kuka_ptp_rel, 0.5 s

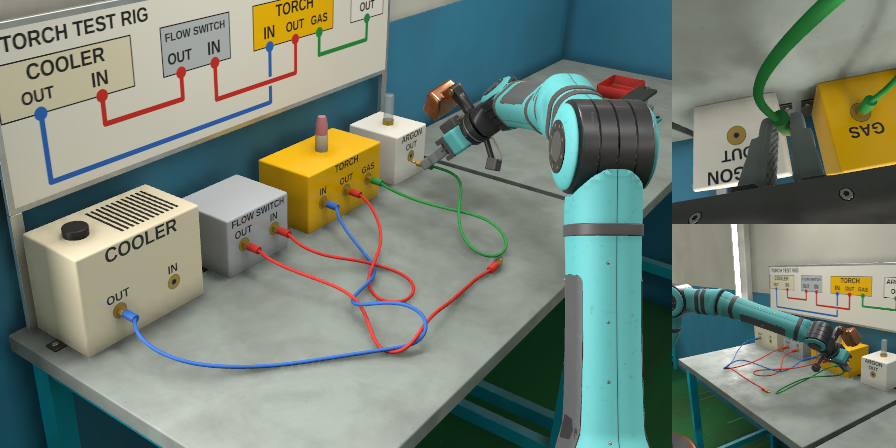R joints 74 23 85 47 54 -78, 430 -829 85, 67 -21 -71, 31 95 1, 13. Camera 220 771 750, 22 -86 -45, -97 -26 2

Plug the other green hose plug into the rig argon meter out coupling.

PTP_REL {A1 -0.60, A2 4.46, A3 -5.65, A4 -1.10, A5 -0.97, A6 3.21}
GRIP(0.0)
